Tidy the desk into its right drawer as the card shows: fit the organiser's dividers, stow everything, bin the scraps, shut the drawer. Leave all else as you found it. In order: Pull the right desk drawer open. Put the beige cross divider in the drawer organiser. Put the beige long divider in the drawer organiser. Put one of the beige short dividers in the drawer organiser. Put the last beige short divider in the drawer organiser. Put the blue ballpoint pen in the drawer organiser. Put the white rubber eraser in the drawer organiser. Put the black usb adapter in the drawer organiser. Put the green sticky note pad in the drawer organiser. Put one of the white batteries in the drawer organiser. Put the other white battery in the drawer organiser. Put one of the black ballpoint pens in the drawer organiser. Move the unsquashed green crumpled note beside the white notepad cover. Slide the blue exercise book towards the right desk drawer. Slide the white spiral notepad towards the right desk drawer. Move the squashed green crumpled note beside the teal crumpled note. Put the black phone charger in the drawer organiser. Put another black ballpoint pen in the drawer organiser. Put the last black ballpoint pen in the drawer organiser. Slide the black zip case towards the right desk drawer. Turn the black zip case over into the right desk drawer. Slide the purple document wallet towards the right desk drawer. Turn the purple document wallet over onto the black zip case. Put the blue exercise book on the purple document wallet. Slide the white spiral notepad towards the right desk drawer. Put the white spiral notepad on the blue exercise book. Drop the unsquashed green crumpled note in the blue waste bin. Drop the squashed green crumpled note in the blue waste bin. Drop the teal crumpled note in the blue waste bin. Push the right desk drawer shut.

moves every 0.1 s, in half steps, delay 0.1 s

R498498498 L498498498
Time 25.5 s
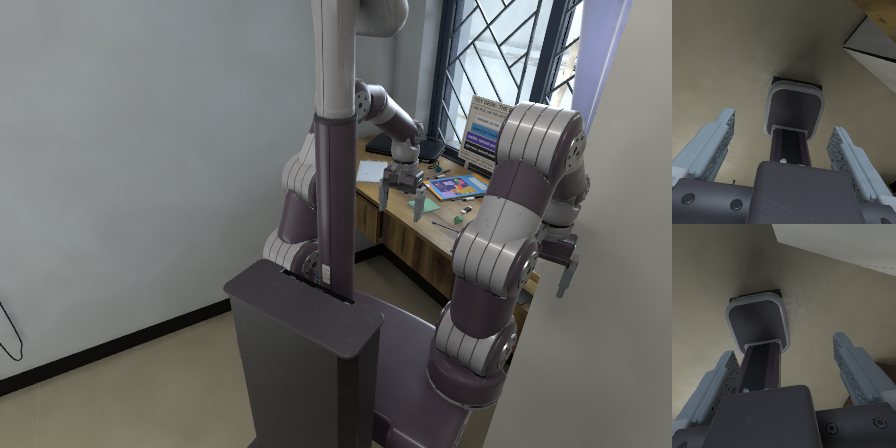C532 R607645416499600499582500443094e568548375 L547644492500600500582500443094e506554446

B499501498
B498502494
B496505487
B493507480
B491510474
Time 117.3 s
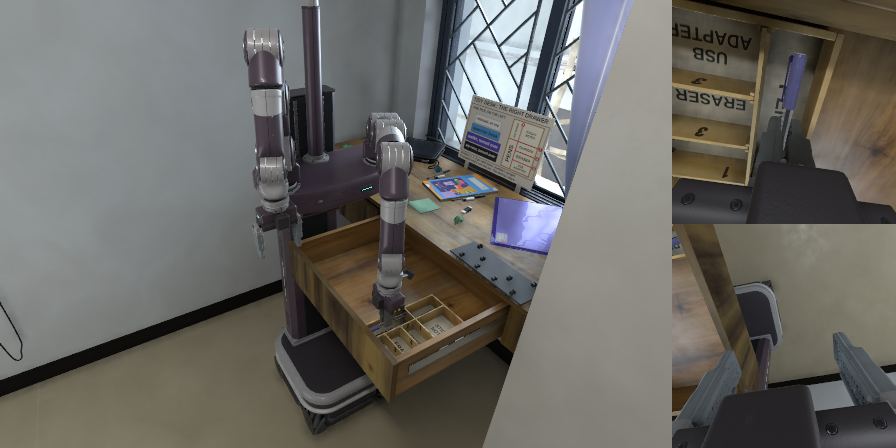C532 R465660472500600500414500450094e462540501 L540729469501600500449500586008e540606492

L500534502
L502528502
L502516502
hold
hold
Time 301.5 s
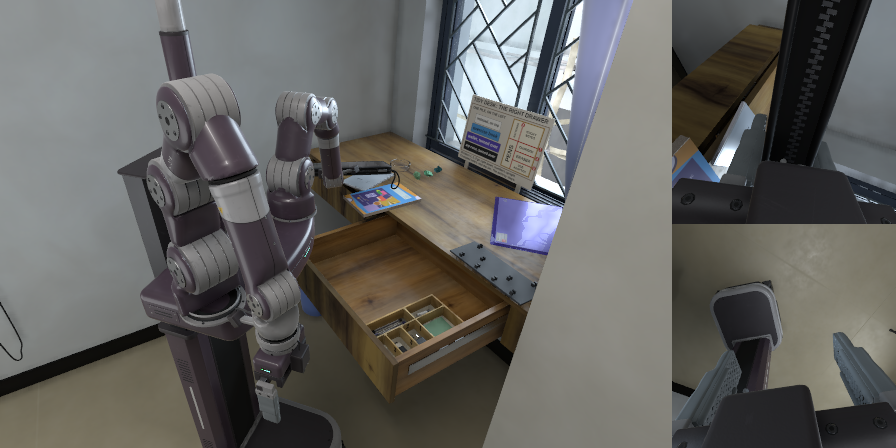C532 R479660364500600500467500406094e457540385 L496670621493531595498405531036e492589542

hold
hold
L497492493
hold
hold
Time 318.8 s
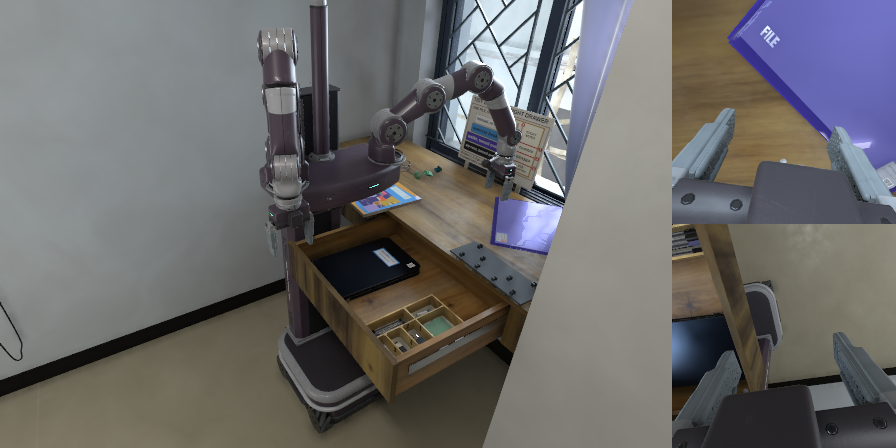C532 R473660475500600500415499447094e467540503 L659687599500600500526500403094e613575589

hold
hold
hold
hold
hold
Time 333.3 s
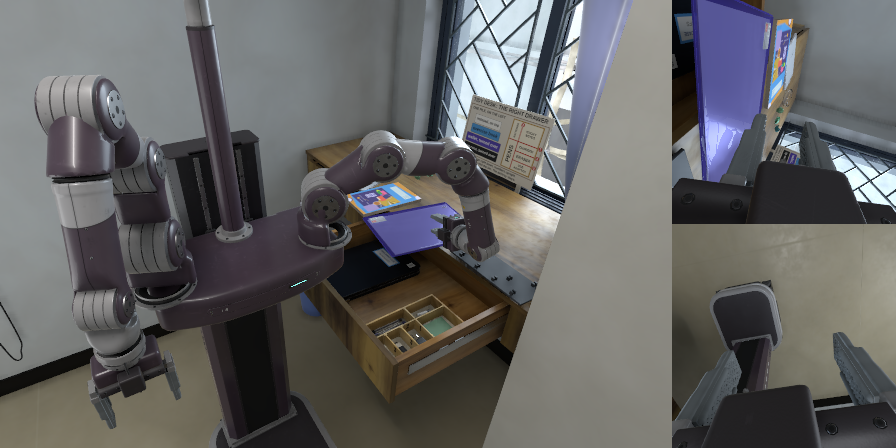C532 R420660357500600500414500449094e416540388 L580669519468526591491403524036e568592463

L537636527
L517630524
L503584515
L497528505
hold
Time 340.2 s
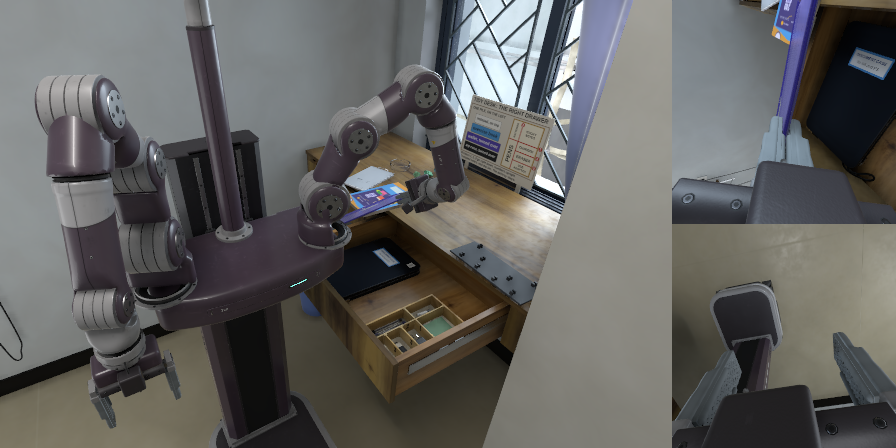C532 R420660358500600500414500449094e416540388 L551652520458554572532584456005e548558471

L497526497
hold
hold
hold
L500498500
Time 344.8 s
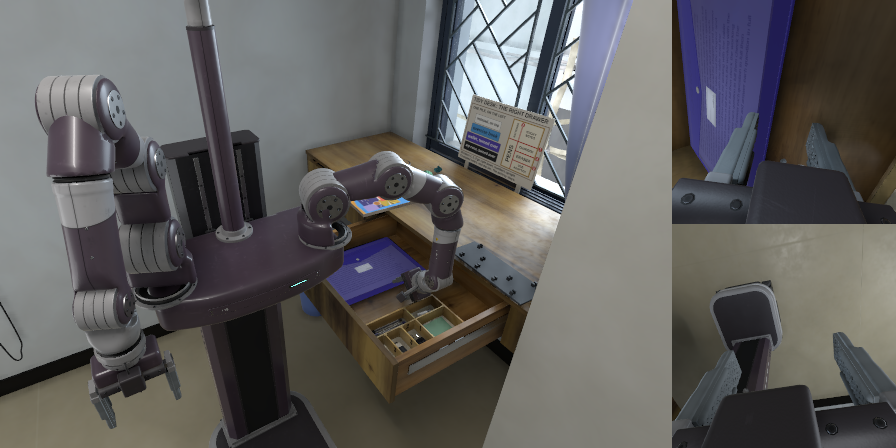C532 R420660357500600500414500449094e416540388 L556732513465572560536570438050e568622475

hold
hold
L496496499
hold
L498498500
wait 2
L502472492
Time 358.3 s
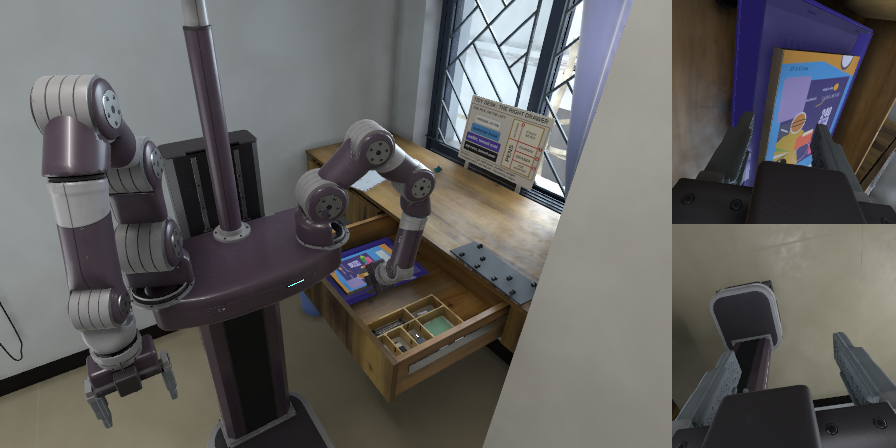C532 R418660358500600500414500449094e415540388 L527722511466572561464430562059e550611476

L508414483
L509394488
L521384497500506500500
L542390512500518502500
L590416545502542500500
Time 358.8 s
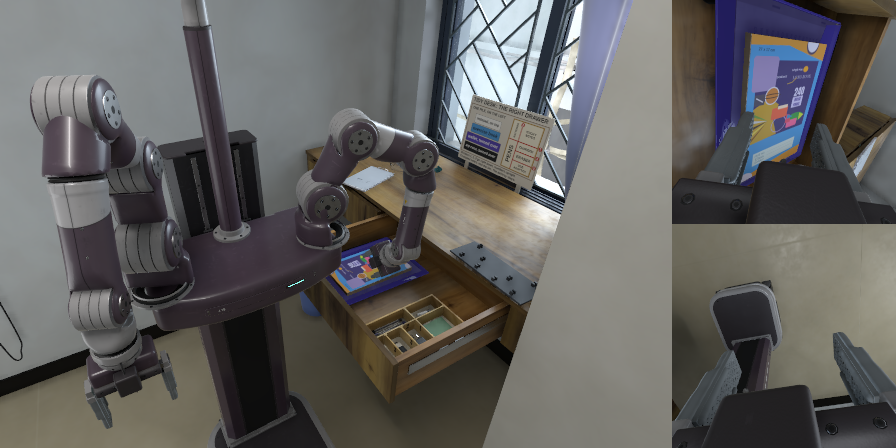C532 R418660357500600500414500449094e415540388 L531699508468572561464431563059e548589471

L626444568502558500500
Re500500498 L591472550502542500500e485486511
L538488521e482500500
L522492511504512499536
L572474535508538500500
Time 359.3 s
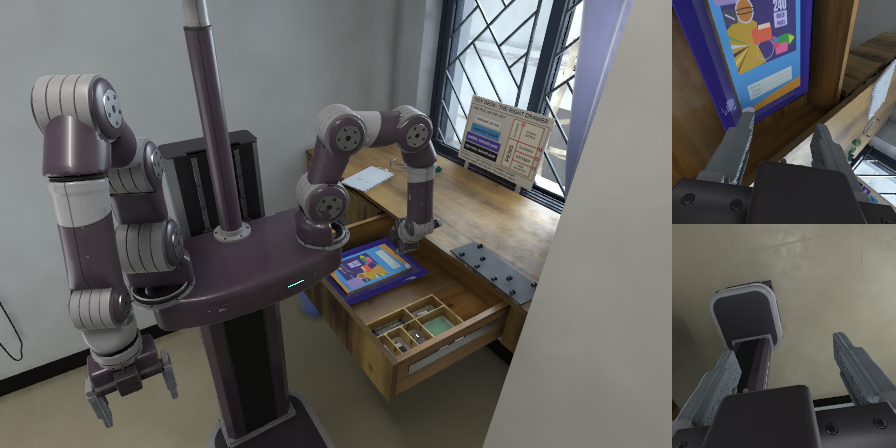C532 R418660358500600500414500449094e415541388 L551686518489572568486431571059e543578473

L631454563512564501500
L662444574516580504500
L665442568521588507500
L659442559524592512500
L645444547527592516500
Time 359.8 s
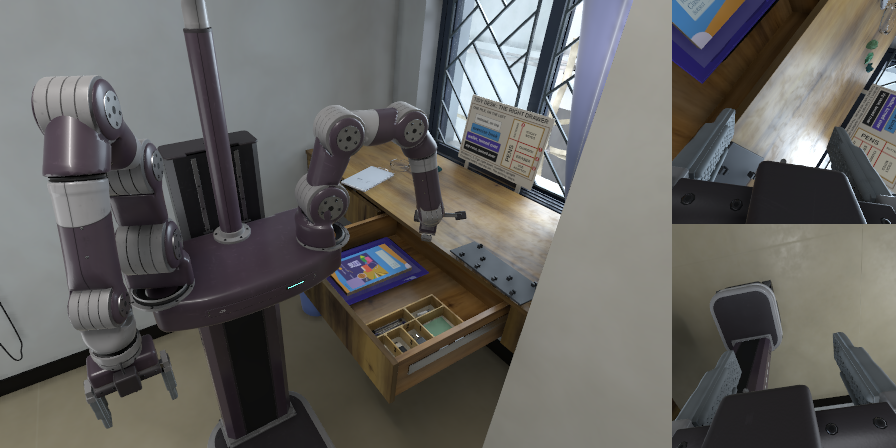C532 R418660358500600500414500449094e415541388 L583676533526564572526423558094e541577478

L619456537529592525500
L584478527525588534500
L532518513507578549500
L480554506491564566500
L427570504473540572500
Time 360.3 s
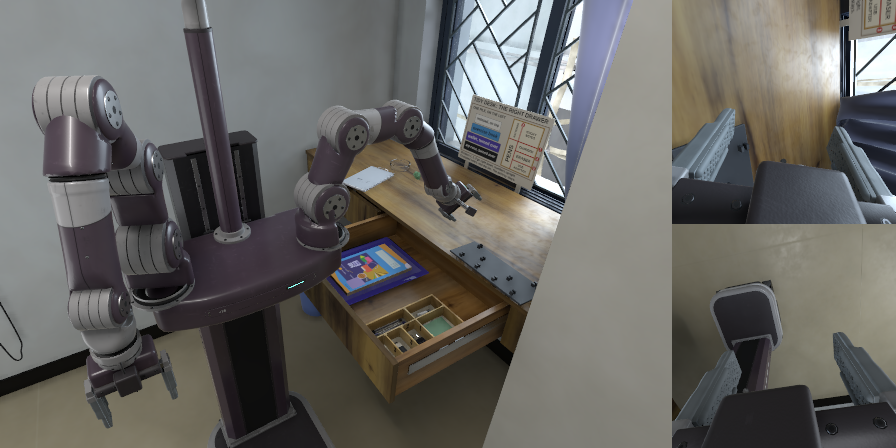C532 R418660358500600500414500449094e415541388 L610670542558566549574433503094e540578489

L391568502460520575500
L369552489449504572500
L358534484443492571500
L403514484459492546500
L461502491481496518500
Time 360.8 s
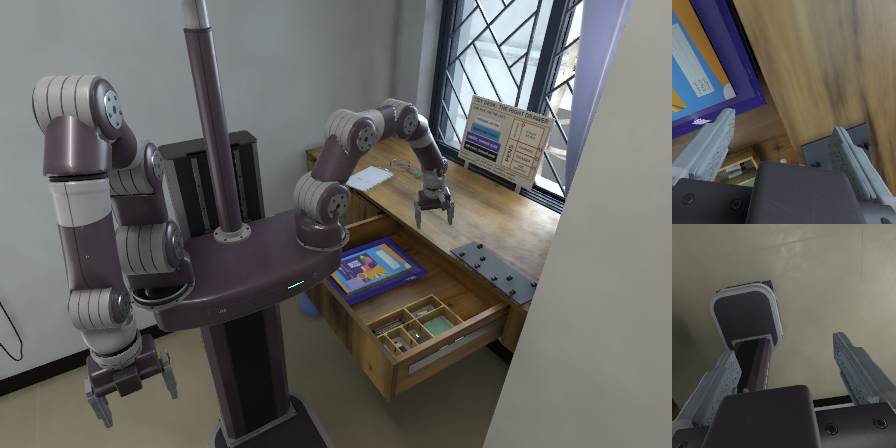C532 R418660358500600500414500449094e415541388 L582685541509599508600491501094e540581501

hold
L499498494500498502500
hold
hold
hold
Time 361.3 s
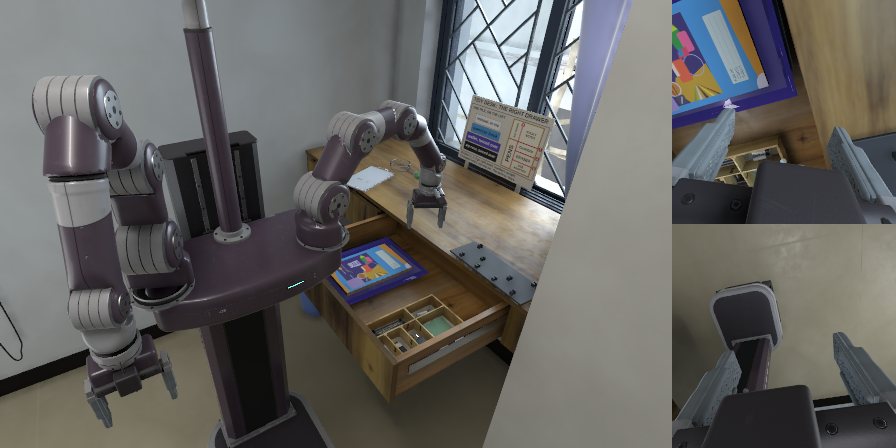C532 R418660358500600500414500449094e415541388 L577686540500600500600500504094e541583503

B496503503
B488508509
B479515515
B470521522
B461527528
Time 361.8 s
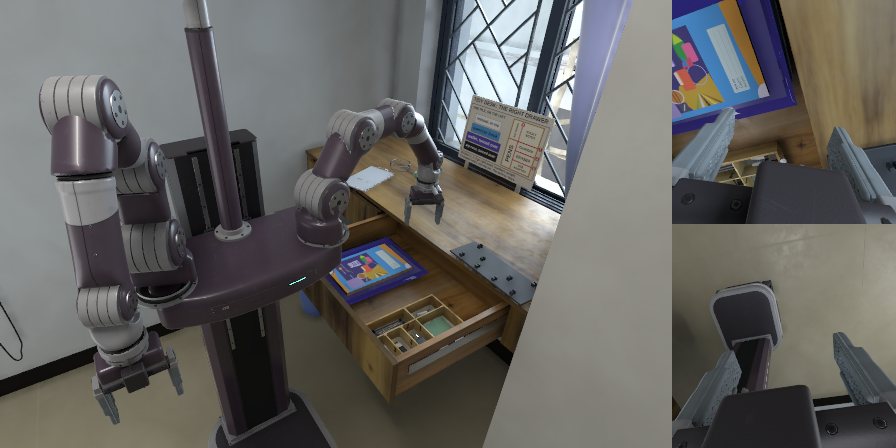C532 R421660361500600500415500447094e417541393 L575685548500600501600500506094e540583511

B455531532
L499500504 B450535536
B446537539
B443538541
B443538541
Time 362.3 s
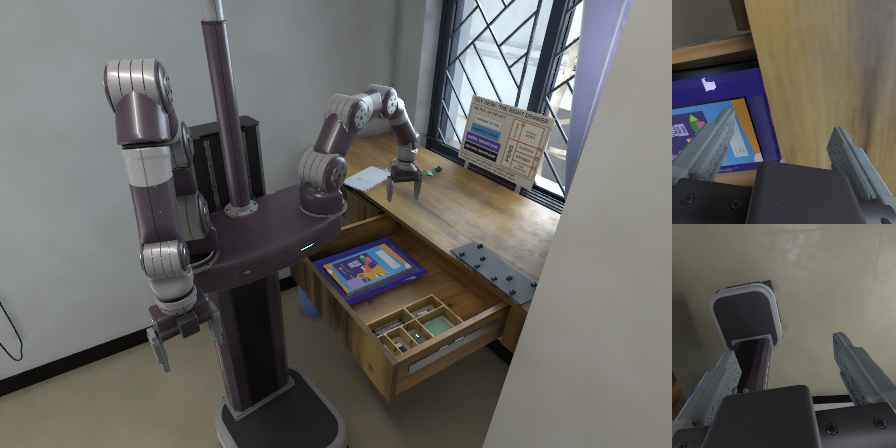C532 R433660389500600500422500437094e425541419 L564686593500600500598500518094e532583551

L496498499 B445537540
B449534537
B454532534
B460528529
B468522523
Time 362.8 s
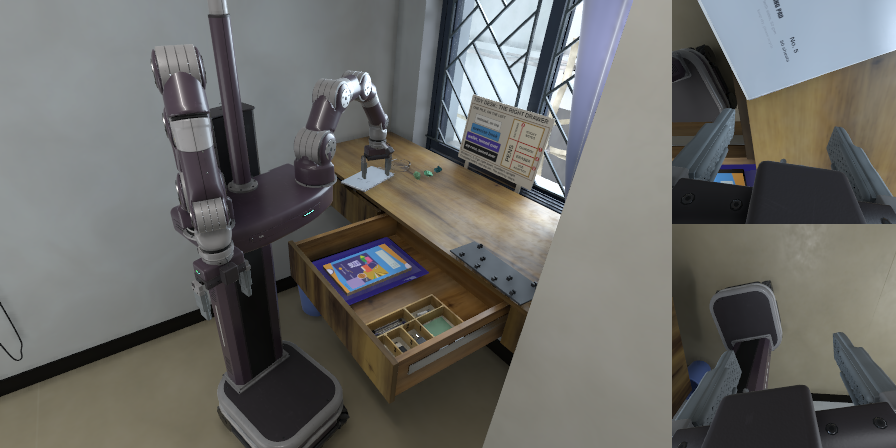C532 R441660423500600499432500427094e430541450 L542686643500600500595500532094e518583596

B475517518
B485511511
hold
hold
hold
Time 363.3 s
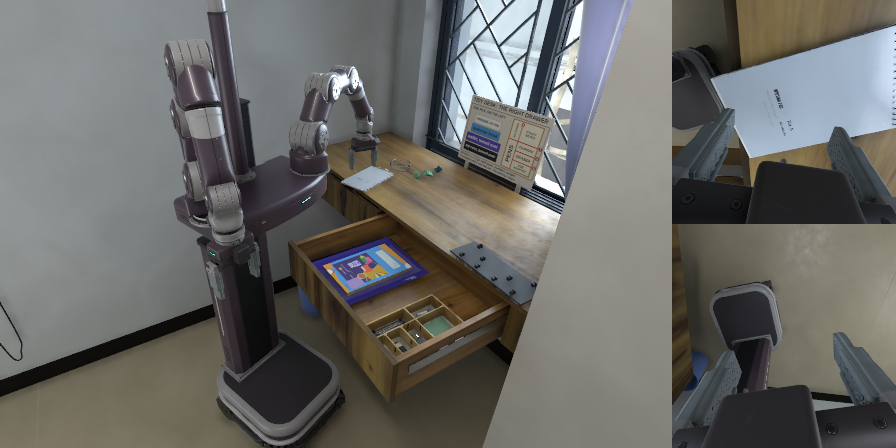C532 R444660436500600499436500423094e431541463 L532686662500600500593500537094e510582614

hold
hold
hold
hold
hold
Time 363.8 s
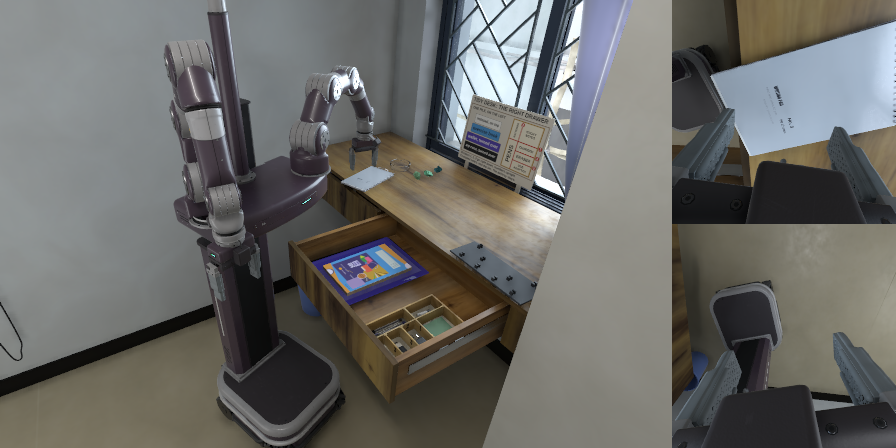C532 R444660436500600500436500423094e430541463 L532686661500600500593500537094e510583614

L499502496
L498526498
L496552501
L495562503
L496554501
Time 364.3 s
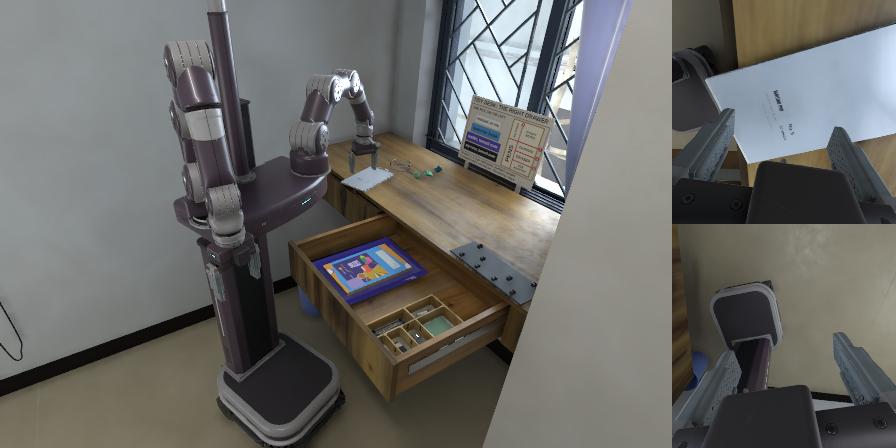C532 R444660435500600500436500423094e430541463 L532692661500600500593500537094e511587615

L497538497
L498522498
L498510498
hold
hold
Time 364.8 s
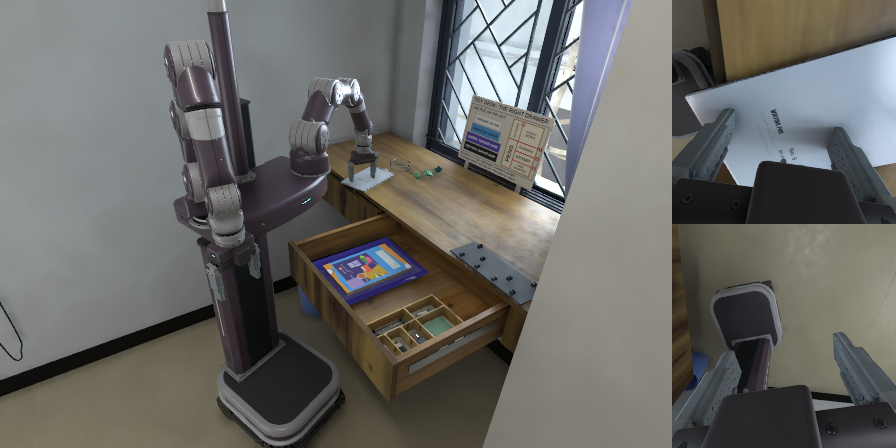C532 R444660435500600500436500423094e430541463 L531701662500600500593500537094e511594617

L505504487500502500500
L514504476500506500500
L523506462500510502500
L530506451500514500500
L533506444498516500500
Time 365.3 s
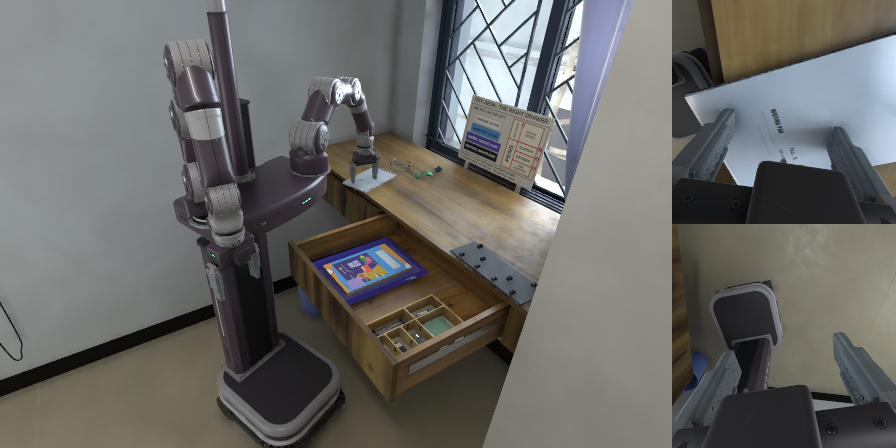C532 R444660435500600500436500423094e430541463 L534701658500600501594500533094e513592615

L537506439498518502500
L537506439498520502500
L534506434498522500500
L526506432498524500500
L522506429498526502500
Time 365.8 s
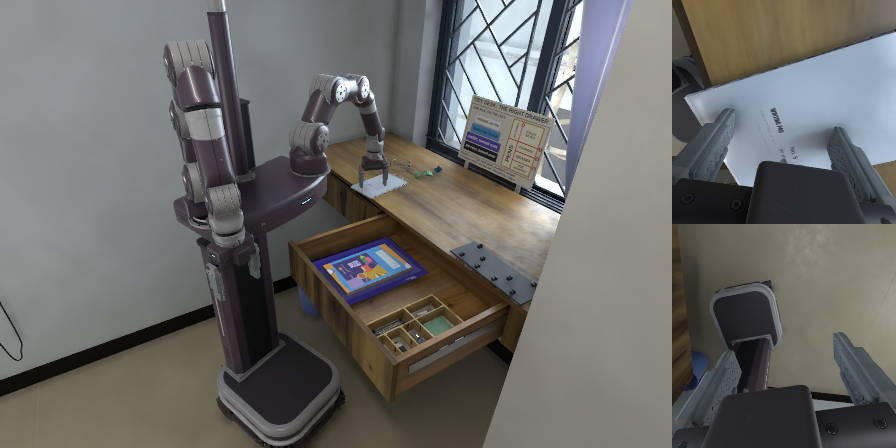C532 R444660435500600500436500423094e430541463 L543701644501600501599499517094e519588608

L520506431498528502500
L518506428498526502500
L511506427498522502500
L503506431498516502500
L500506455
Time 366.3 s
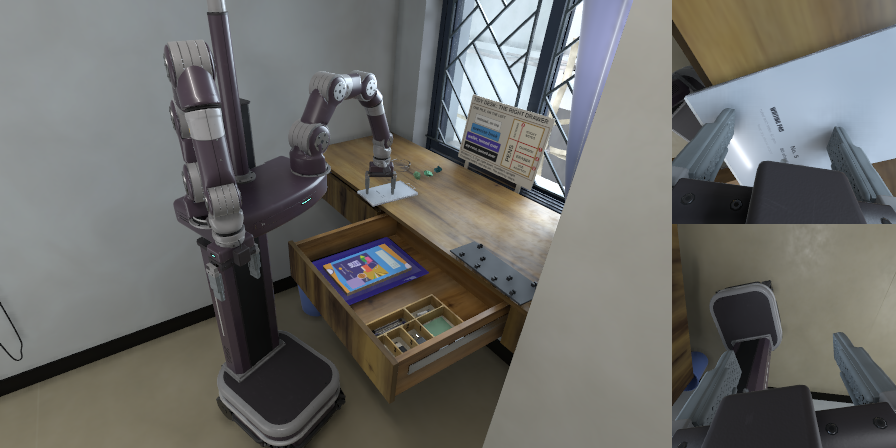C532 R444660435500600500436500423094e430541463 L549701627501600501600499495094e524584600

hold
L497506493500502502500
hold
hold
L495506485
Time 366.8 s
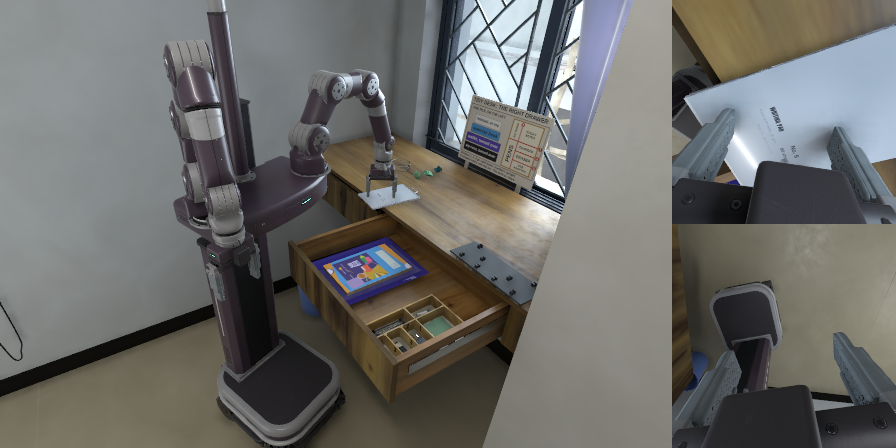C532 R444660435500600500436500423094e430541463 L549701622500600501600500491094e525583597

L493506470
L490506453498504502500
L488506444
L487506442500504502500
L488506444500504502500
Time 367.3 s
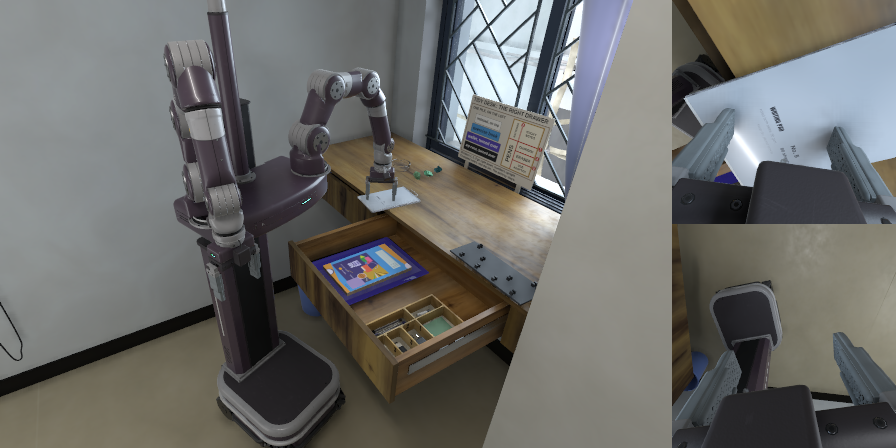C532 R444660435500600500436500423094e430541463 L548701614501600501599499489094e525581593

L490506461
hold
hold
hold
L499468496
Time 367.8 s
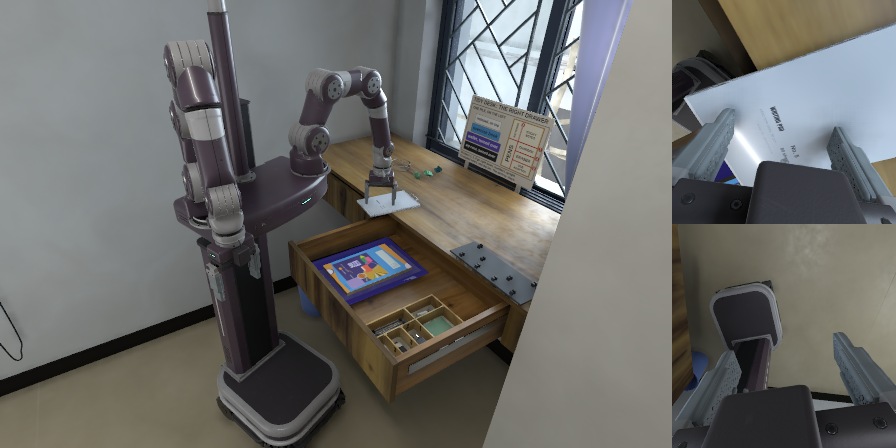C532 R444660435500600500436500423094e430541463 L547701607501600501599500488094e526579590

L504432501503500497500
L535410528517500477500
L563410555535496457500
Re500500498 L586406581547486439500e449464464
L591402595551476428460
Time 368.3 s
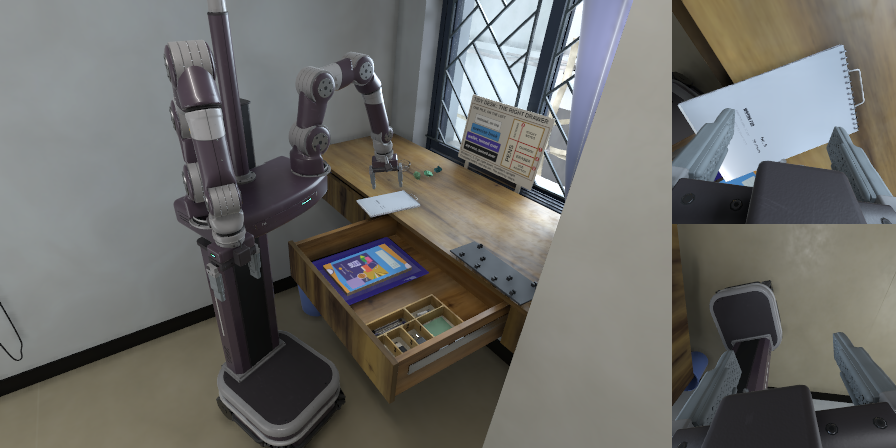C532 R444660435500600500436500423094e430541463 L556682615522596518597480488094e519567584

L567404601545456428460
L531410608536436434460
L485430603525422444477
L449450599519414451500
L417468592518408459500
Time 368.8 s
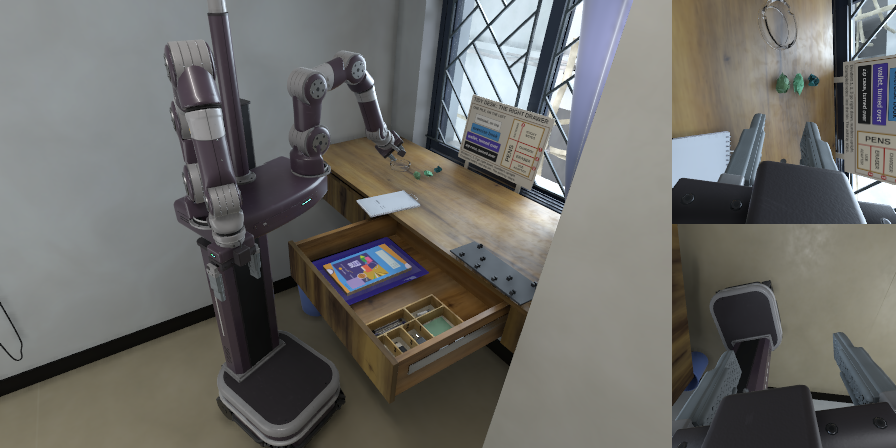C532 R444660435500600500436500423094e430541463 L565661641544561565569430518038e512566580

L399480584519404463500
L382494565522404466500
L372506549525404471500
L367518525528404478500
L362528503529400480500
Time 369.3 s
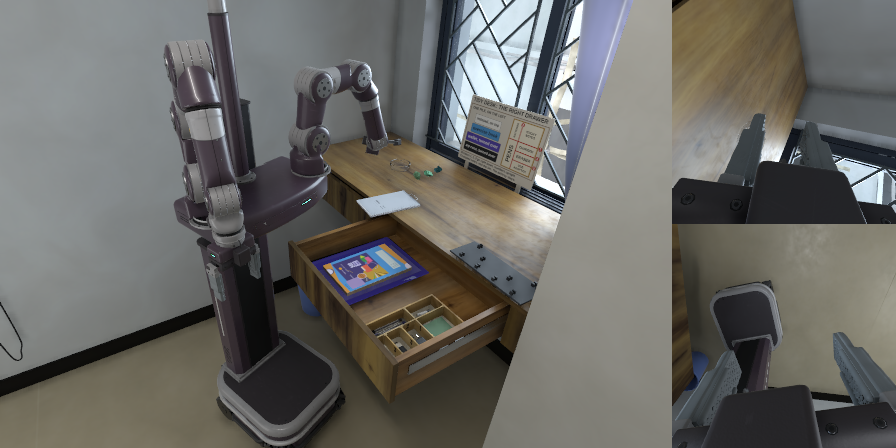C532 R444660435500600500436500423094e430541463 L536659660491540591515410541038e517573585

L368542476530402484500
L380550458529408490500
L424536464517440496500
L471514481506476499500
L494502492
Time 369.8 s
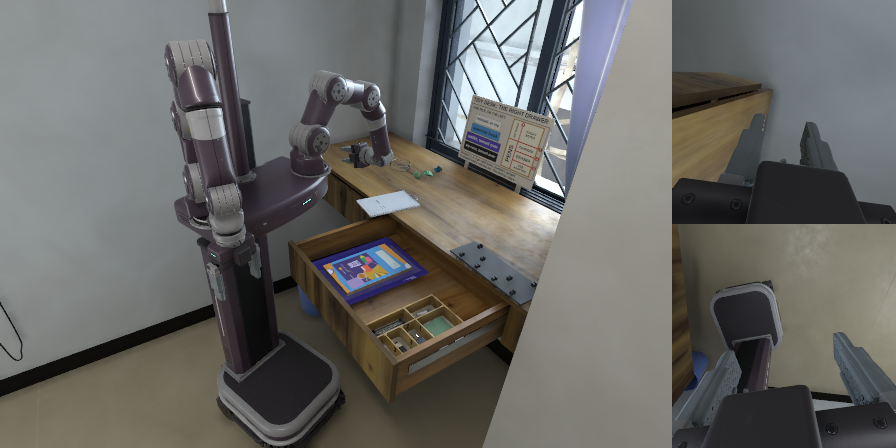C532 R444660435500600500436500423094e430541463 L510668654436526572483403520038e526591592

hold
hold
hold
B503498497
B510492487
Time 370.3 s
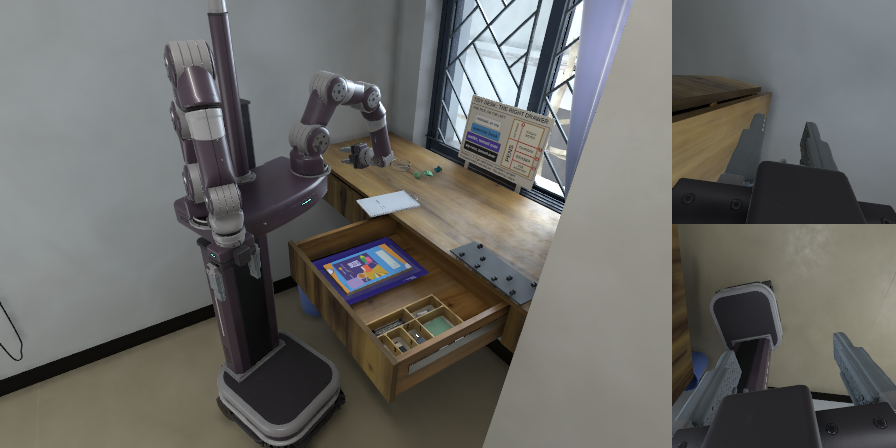C532 R444660435500600500436500423094e430541463 L510669654435526572483403519038e526592593

B521482473
B531473459
B539465449
B544461443
L498498500 B546459439
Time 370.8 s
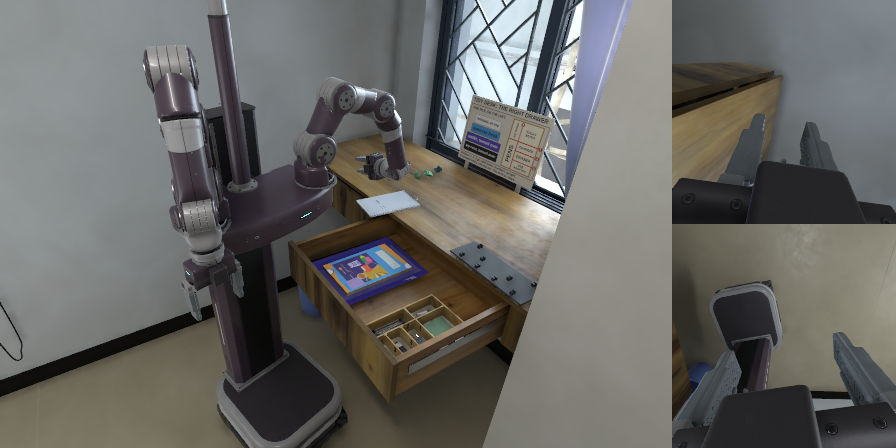C532 R434660416500600500426500432094e426541448 L528669624445526579486403521038e535591567

B544461441
B540465447
B533471457
B524479469
B513489483
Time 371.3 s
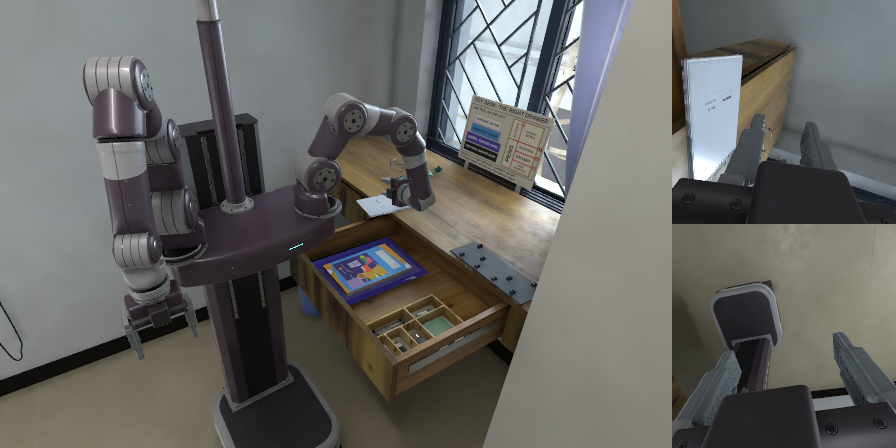C532 R416660391500600500415500447094e413541424 L547668578461525588490403523038e544592518

hold
hold
hold
hold
hold
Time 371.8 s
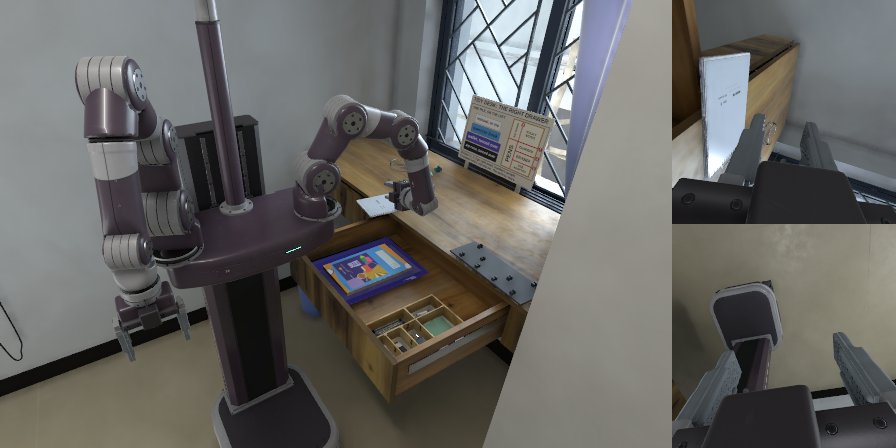C532 R414660391500600499414500449094e410541421 L549669575463526589490403524038e544592511

hold
hold
hold
L514552518
L530606531
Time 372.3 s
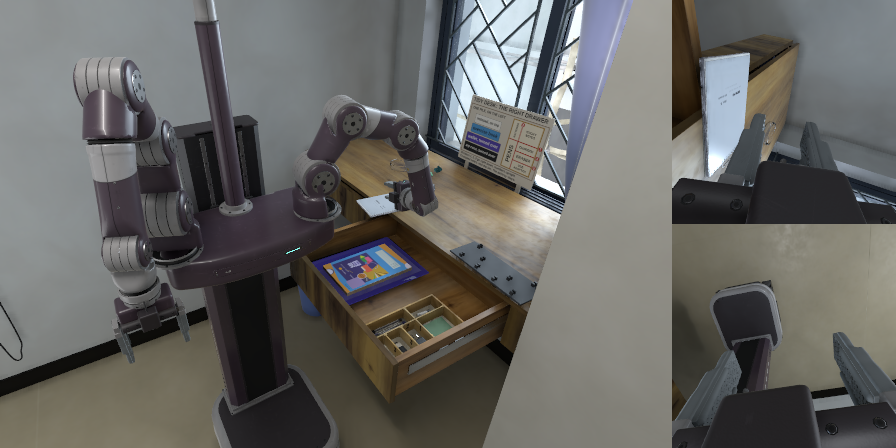C532 R414660390500600500414500449094e411541421 L549669575463526589490403524038e544592511

L525634534
L514630528
L503580515498502498500
L497528503
hold
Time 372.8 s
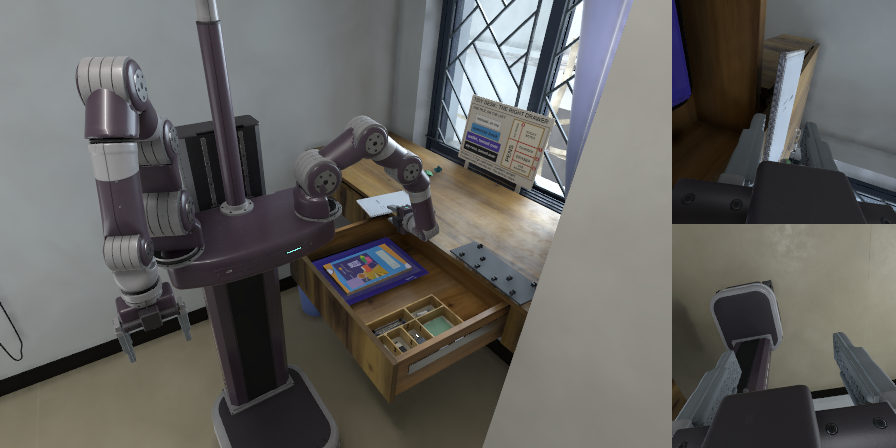C532 R414660390500600500414500449094e411541421 L554697582461525589490403523038e550620517

hold
L492510519
L485520540500502500500
L482520545
L482514541
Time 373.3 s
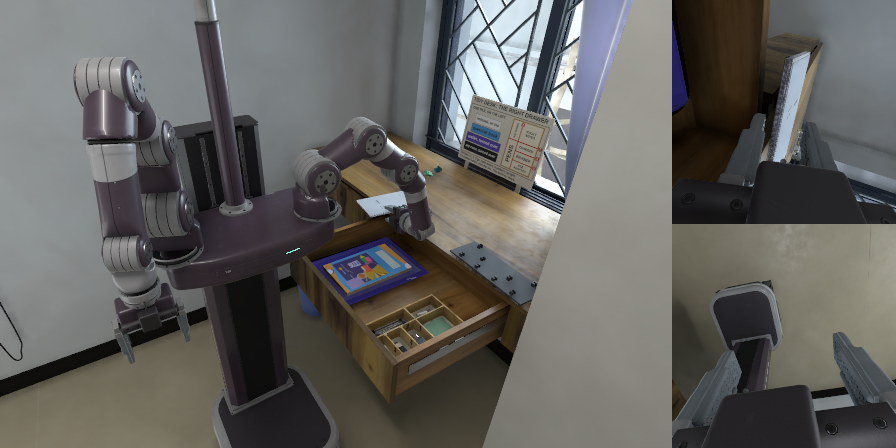C532 R414660390500600500414500449094e411541421 L552700587462526589490403524038e548622520

L481510537
L482506533500502500487
L489494520
L496482507500502500491
L498478500
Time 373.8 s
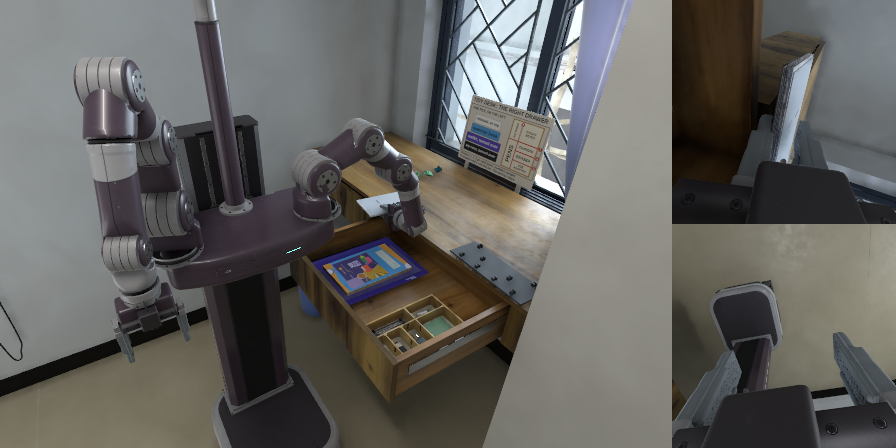C532 R414660390500600500414500449094e411541421 L549701595463526589490403524020e545625526

L498482500500500498495
L498482500
L498482500500500500485
L498484502
L498490500
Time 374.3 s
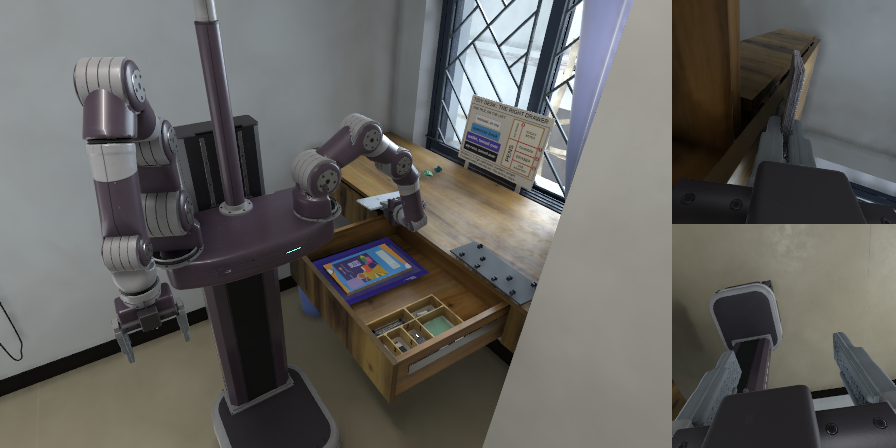C532 R414660390500600500414500449094e411541421 L548696596464525590490403523008e545620526

hold
hold
L498498500
hold
hold
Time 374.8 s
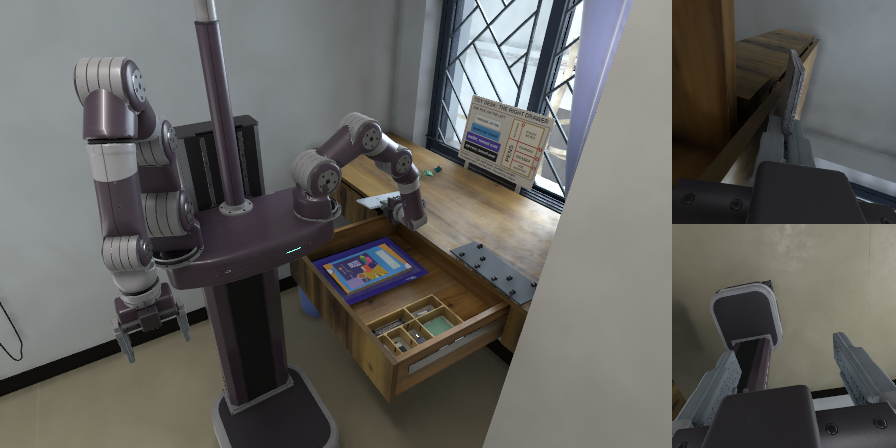C532 R414660390500600500414500449094e411541421 L548695596464526590490403524008e544619526

hold
L498474500492500498500
L496448501487500495500
L493428496487498495500
L490422481489496495500
L484424445491494496500
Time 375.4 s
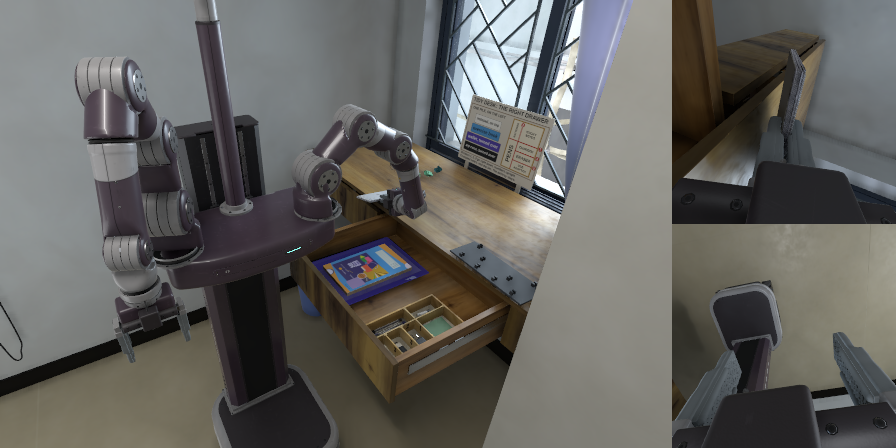C532 R414660390500600500414500449094e411541421 L548687596465534587488406531008e542606526

L475430410493494496500
L468444388493492496500
L466456381489492495500
L465472375487492493500
L465488375487490493500
